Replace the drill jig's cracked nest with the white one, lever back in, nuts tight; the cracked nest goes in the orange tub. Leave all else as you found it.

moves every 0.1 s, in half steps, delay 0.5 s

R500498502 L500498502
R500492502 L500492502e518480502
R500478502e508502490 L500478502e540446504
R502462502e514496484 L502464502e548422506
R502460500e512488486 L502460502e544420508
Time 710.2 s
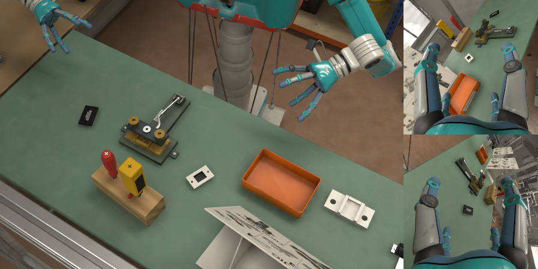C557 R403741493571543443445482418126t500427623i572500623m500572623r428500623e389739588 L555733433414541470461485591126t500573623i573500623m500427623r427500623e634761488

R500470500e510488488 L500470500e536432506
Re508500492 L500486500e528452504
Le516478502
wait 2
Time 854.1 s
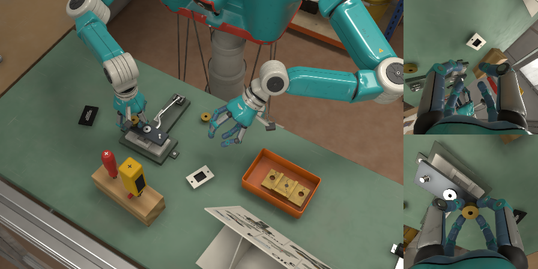C557 R451763435500600500413500550034t500476623i524500622m500523622r476500622e419720499 L510754416439574470550505413043t500528623i528500623m500472623r472500623e614720433

R500498502502382500500 L474508582514506464500
R500498502502384500500e494482498 L480514570514506464500
R500496500500384500500 L486520552516506462500
R502496500500382500500 L488526538516506464500
R502496502500384500500 L494530522516506468500
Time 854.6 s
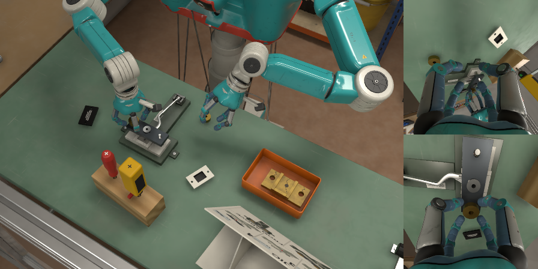C557 R451763435500600500416499446039t500474623i526500623m500526623r474500623e417716499 L504756434458589479548502412043t500528623i528500623m500472623r472500623e594720426

R500496502500384500500 L498532510514506472500
R500496502500382500500 L500526502510504480500
R502498502500382502500e498484498 L500514502506502490500
R502498502500382502500 L502506502502500496500
R502496502500384500500 L502500502
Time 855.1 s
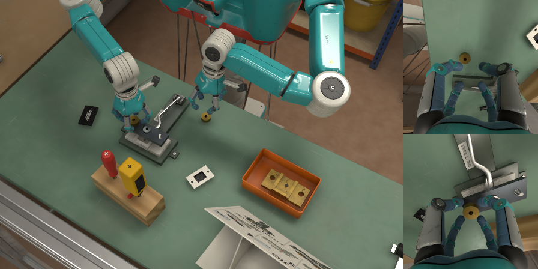C557 R451763435500600500510500401039t500474623i526500623m500526623r474500623e416712498 L501763447490599495543500410043t500528623i528500623m500472623r472500623e572721424

R500496502500384500500
R500496500500384502500
R502498500500382502500
R502498502502382500500
R500496502500384500500e498488498
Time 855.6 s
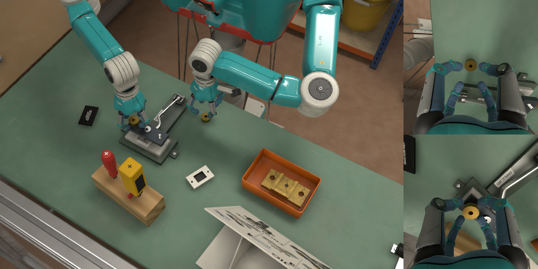C557 R451763435500600500594500465039t500474623i526500623m500526623r474500623e415709498 L501767448500600500541500409043t500528623i528500623m500472623r472500623e569722425

R500496502500384500500
R502496502500382502500
R502498502500384502500t500503500i496500500m500496500r504500500
R500498502500384500500t500504500i495500500m500495500r505500500
R500498502500390500500i495500500m500495500r505500500
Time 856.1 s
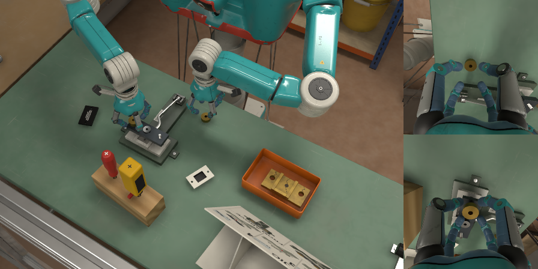C557 R451763435500600500573500568039t500474623i526500623m500526623r474500623e415707498 L501767447500600500541500409043t500528623i528500623m500472623r472500623e569722425

R500498502500432500500t500504501i495500500m500495500r505500500
R502498502500476500500t500500501i499500499m500498499r502500499
Rt500507497i489500495m500489495r511500495
R502496500500508500500t500514493i479500489m500479489r522500489
R502496500500550500500t500519490i473500484m500474484r527500484e500498502
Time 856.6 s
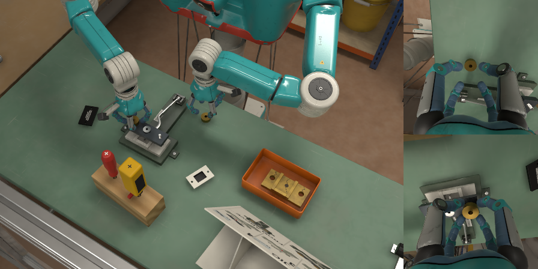C557 R451763435500600500474500596032t500477623i522500623m500522623r478500623e415706498 L501767447500600500541500409043t500528623i528500623m500472623r472500623e569722425

R502494500498594500500t500518490i472500483m500473483r528500483
R500494502498614500500r527500483
R500494502500616500500i474500485m500474485r526500484e500504502
R500496500500616500500t500516491m500475485
R500496502500618500500i475500485
